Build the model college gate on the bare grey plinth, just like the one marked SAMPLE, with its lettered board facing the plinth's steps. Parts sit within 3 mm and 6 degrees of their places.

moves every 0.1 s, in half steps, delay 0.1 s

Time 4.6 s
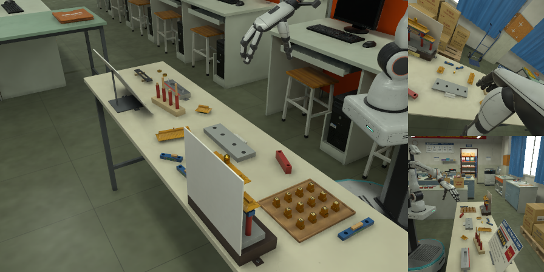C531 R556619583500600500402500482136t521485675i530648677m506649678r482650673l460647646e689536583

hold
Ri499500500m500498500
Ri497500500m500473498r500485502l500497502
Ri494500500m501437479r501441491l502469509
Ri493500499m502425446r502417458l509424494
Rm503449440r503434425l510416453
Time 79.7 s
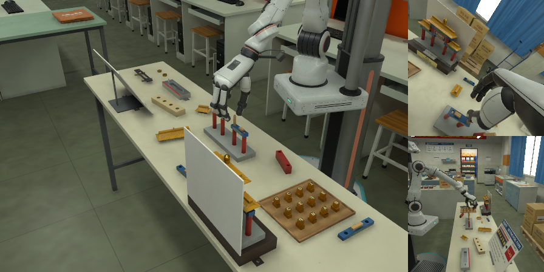C531 R519652536501600499414501449034t521539677i534594678m509594678r486557594l470555585e601538631

R420522449499494502500
R419530450
R421536451497496503500
R425542452497496503500
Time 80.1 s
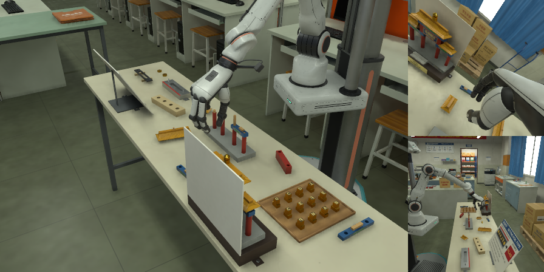C531 R502657524502600501416502446034t521539677i534594678m509594678r486557594l470555585e588544617

R426548455497496503500
R430550456
R438552463497498503500
R451554469499498504500
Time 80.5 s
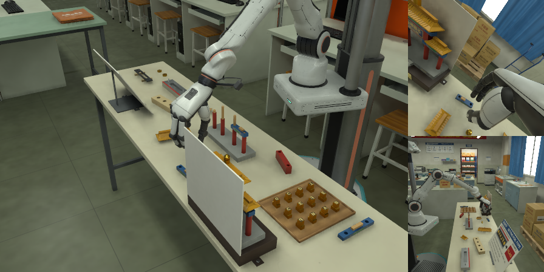C531 R486668513502600501418502443033t521539677i534594678m509594678r486557594l470555585e574556605

R464552480
R477548488497498503500
R489540496
R497528501
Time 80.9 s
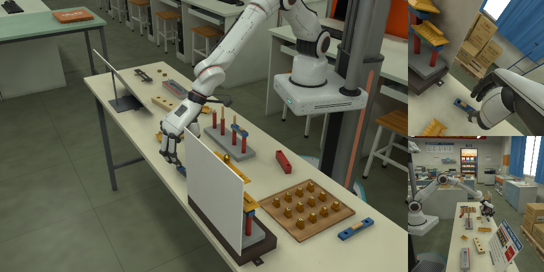C531 R479680509502600501419502441033t521539677i534594678m509594678r486557594l470555585e566566598

R501516503
R501506503
hold
hold
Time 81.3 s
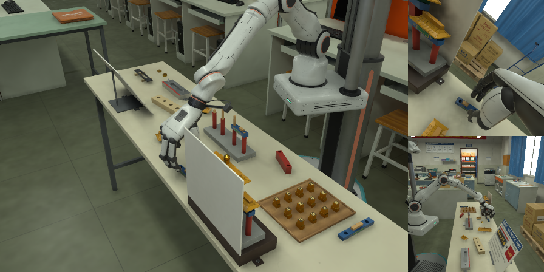C531 R479683509501600500419501442033t521539677i534594678m509594678r486557594l470555585e565568597

hold
R501516503
R501532503
R501534503
R501522503
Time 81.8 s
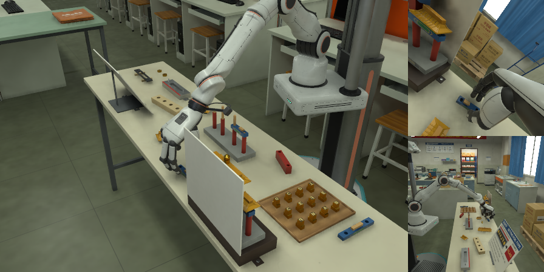C531 R478688509501600500419501442033t521539677i534594678m509594678r486557594l470555585e563570596

R501510503
hold
hold
Rt500505500i500495500m500494500
hold
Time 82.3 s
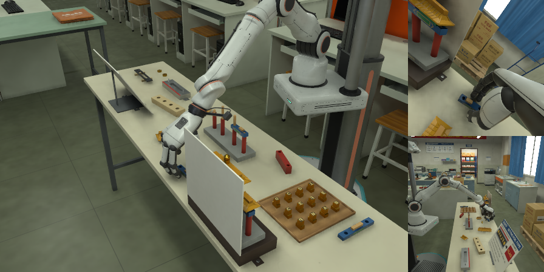C531 R478690509501600500419501442034t521539677i534594678m509594678r486557594l470555585e563571596

Rt500505500i500494500m500494500
Rt500505500i500495500m500494500
Rt500506500i500495500m500494500
Rt500506500i500494500m500494500
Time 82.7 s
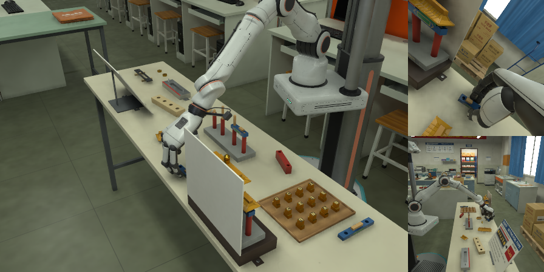C531 R479690509501600500419501442021t521543677i534586678m509585678r486557594l470555585e563571596

Rt500507500i500494500m500494500
R501502503t500504499i500499500m500498499
Rt501510497i499498499m499497498r500500498l500500498
Rt501516495i499495497m499494496r500500496l501500496
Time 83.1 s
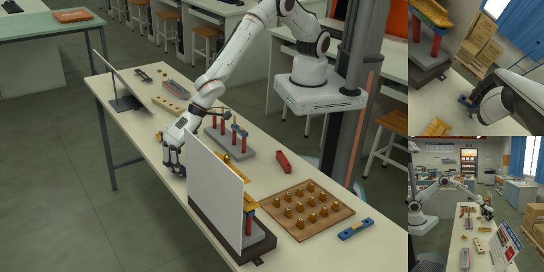C531 R478690509501600500419501442016t521544678i534583679m509582679r486557594l470555585e563571596

Rt501519494i498493497m499492496r500500496l501501496
Rt501517495r500500496l501501496
R501496503r500500496l501501496
R501486503i499492498r500501496
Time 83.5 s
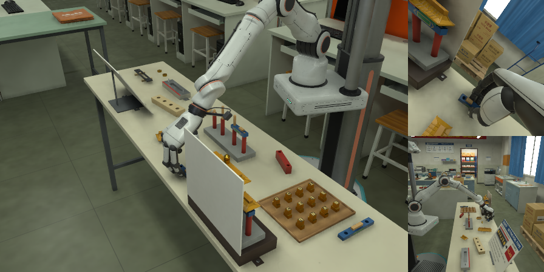C531 R479690509501600500419501442015t521546677i533583678m509582678r486557588l470556579e563571596

R502474501r500501496l500501497
R502466501r500501496l500501497
R501470503
R501478503r500501497l500501497
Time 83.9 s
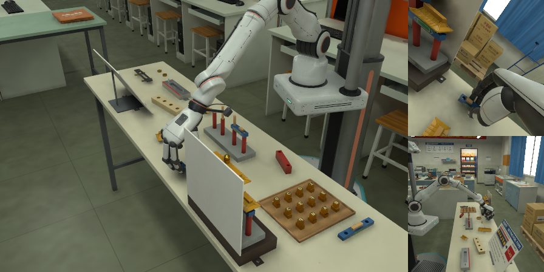C531 R479686509501600500419500442015t521546677i533583678m509582678r486558584l470557576e564569597

R501486503
Rr499502498l500501498
hold
hold
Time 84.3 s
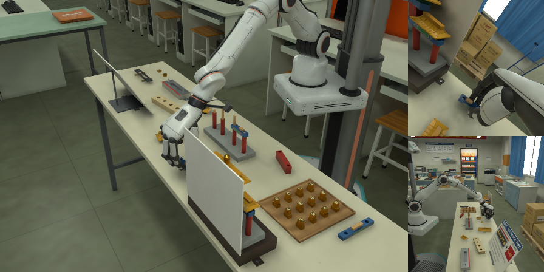C531 R479683509501600500419500442015t521546677i533583678m509582678r486559580l469559573e565567598

R503480505500506500500r500502499
R503464509500512500500
R510460516499520502500
R512470521500528500500
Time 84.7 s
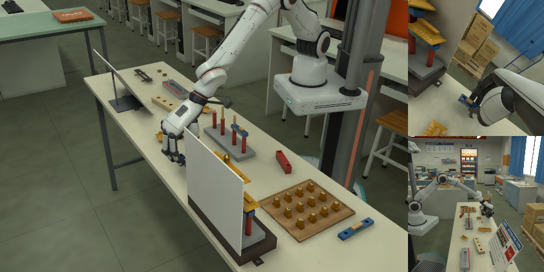C531 R479678510501600499415500447015t521546677i533583678m509582678r486561580l469559572e566566598

R514472521500532500500
R515474524502536501500
R515474526502538501500
R517478526502538501500
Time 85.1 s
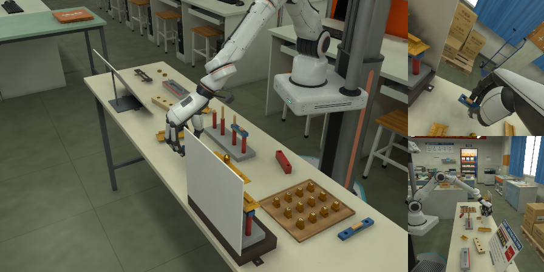C531 R482672516500600498403500474015t521546677i533583678m509582678r486561580l469559572e573560600

R515478526502536501500
R515480526503536499500
R517480526503536499500
R515482526503536499500
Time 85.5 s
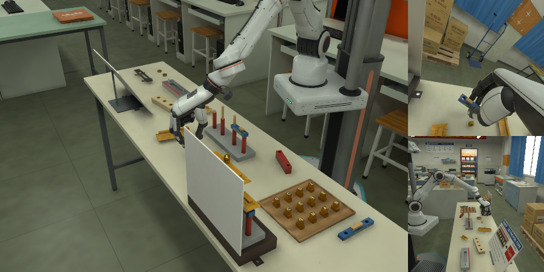C531 R485668521500600498400500502015t521546677i533583678m509582678r486561580l469559572e576558600

R517480526503538499500
R515482526503538499500
R515484526502536501500
R517486526503536499500
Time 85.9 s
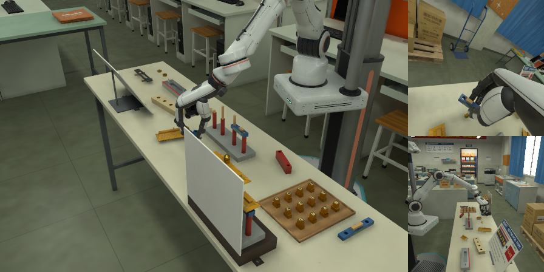C531 R487664526500600498404500527015t521546677i533583678m509582678r486561580l469559572e577558599

R517484525501536498500
R517484526501538498500
R515484526503538499500
R515484526503536499500
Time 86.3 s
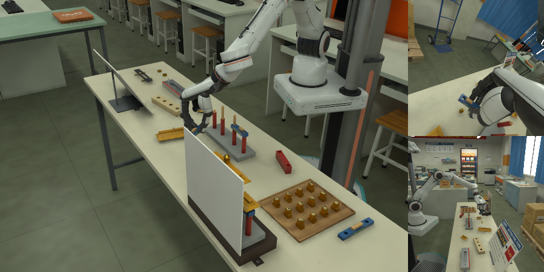C531 R491661532499600498415501553015t521546677i533583678m509582678r486561580l469559572e578558598

R517486526503536499500
R516486528501538498500
R515488526501538498500
R515488526501536498500
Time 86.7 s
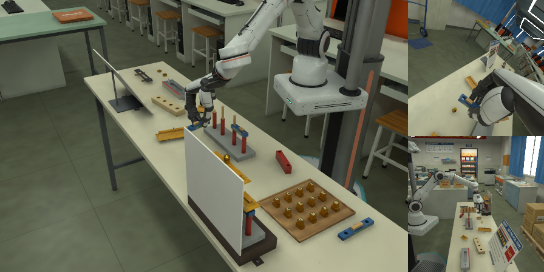C531 R493658537499600498433501575015t521546677i533583678m509582678r486561580l469559572e577560597

R515486526501536498500
R516486528501536498500
R517488526503538499500
R517488526503538499500
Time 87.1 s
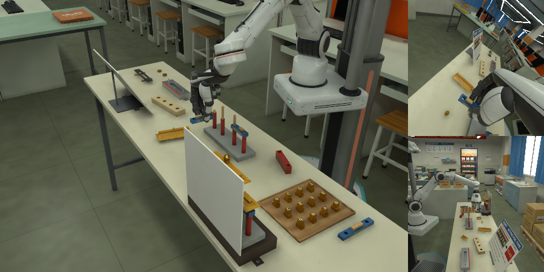C531 R496655543499600498457501590015t521546677i533583678m509582678r486561580l469559572e576561596

R515488526501536498500
R514488528499538497500
R517488526501536496500
R517488526501536496500
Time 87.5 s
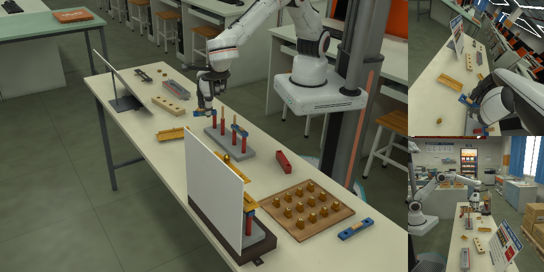C531 R500652549499600499487501599015t521546677i533583678m509582678r486561580l469559572e573563596

R517490526501538498500
R514490528501538498500
R514490528501536498500t500516495i499492497m500493497
R515490526501536498500
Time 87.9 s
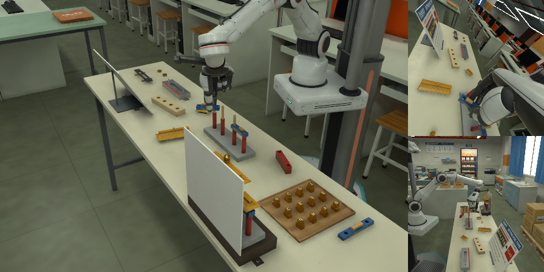C531 R502650553499600500512501599015t521546677i534583678m509582678r486561580l469559572e571564597

R515490526501538498500
R515490526501536498500
R516492528500538500500
R516492528498538499500
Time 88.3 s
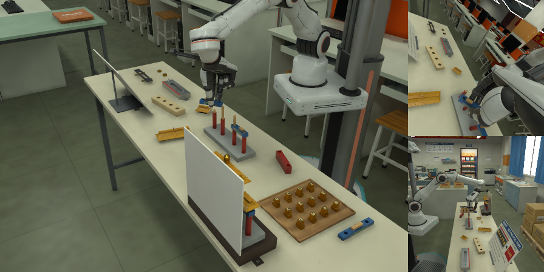C531 R505648559499600500539500592014t520546677i534582678m509582678r486561580l469559572e568564599

R516492528499536497500
R514492528501536498500
R514494528501536498500
R515494526501536498500
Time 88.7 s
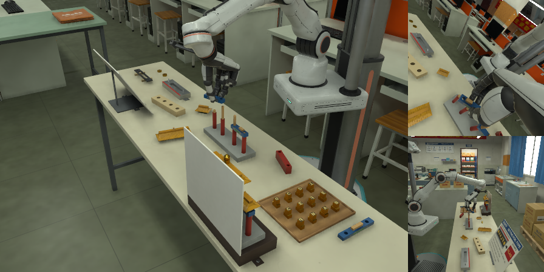C531 R508647564499600500564501577014t520546677i534582678m509582678r486561580l469559572e567562603

R515496526500534500500
R513500523498530499500
R511504518499524497500
R508510515501518498500
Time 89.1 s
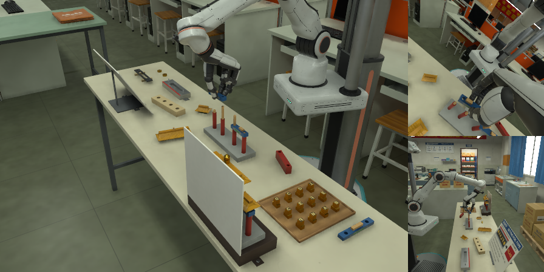C531 R511647569499600500582500557014t520546677i534582678m509582678r486561580l469559572e566559609

R505518510500510500500t502516496
R504520506498504499500
R503510503498502499500
hold
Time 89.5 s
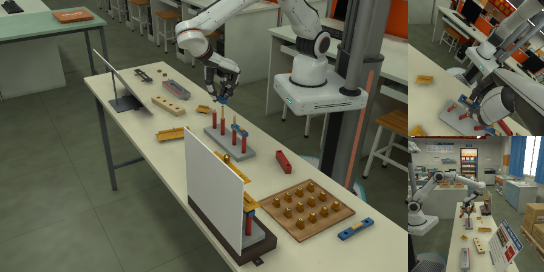C531 R512651570500600500585500553015t520546677i534582678m509582678r486561580l469559572e565559609

hold
R499504502
R499512502
R501512503
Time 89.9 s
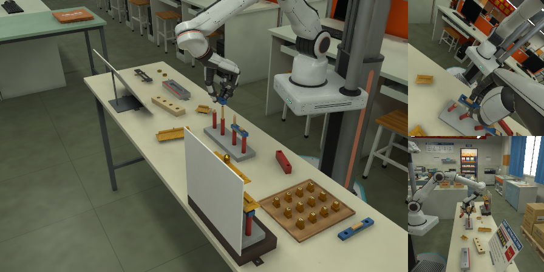C531 R511652570500600500585500553015t520546677i534582678m509582678r486561580l469559572e565559609

R501508503
R501504503
R501504503
R501504503
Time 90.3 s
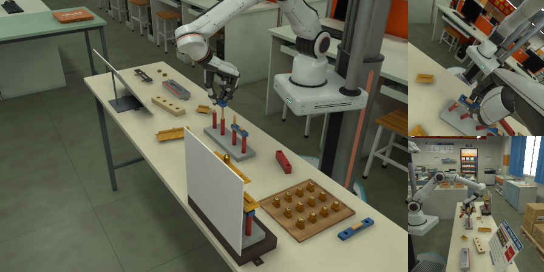C531 R511654571500600500585500553015t520546677i534582678m509582678r486561580l469559572e564560609

R501504503
hold
hold
hold
R504510501t503516495i498492497
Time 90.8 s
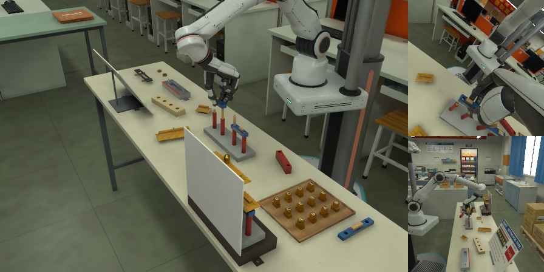C531 R511655571500600500585500553015t520546677i534582678m509582678r486561580l469559572e564560609

R504522501501502503500
R501528503
R503526503500502500500
R503520503
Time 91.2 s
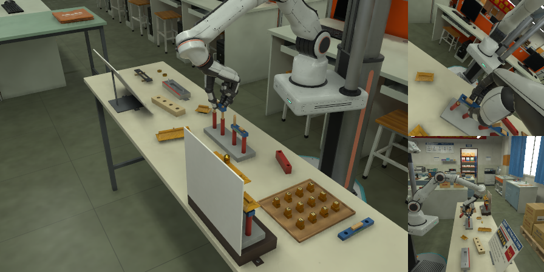C531 R512660570499600501586500552015t521546677i533583678m509582678r486561580l469559572e563561608

R501512503
R501506503
hold
hold
